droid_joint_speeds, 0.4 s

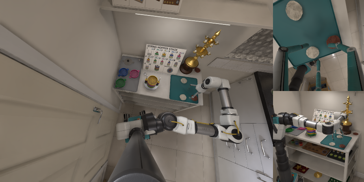R joints 95 116 -95 99 -92 88 -34, 242 -637 89, 0 0 -100, -95 -31 0, 80, tips 0 -47 199, 40 23 199, -40 23 200. Torso joints 377. Base. Camera 46 -21 1015, 33 -5 -94, -17 -99 -1

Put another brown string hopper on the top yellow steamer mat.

[0.03, 0.03, -0.12, -0.16, -0.01, -0.09, -0.89, 0.54, 0.000, 0.000, 0.000, 0.000, 0.000, 0.000, 0.000, 0.000, 0.000, 0.005, 0.000, 0.000, 0.000]
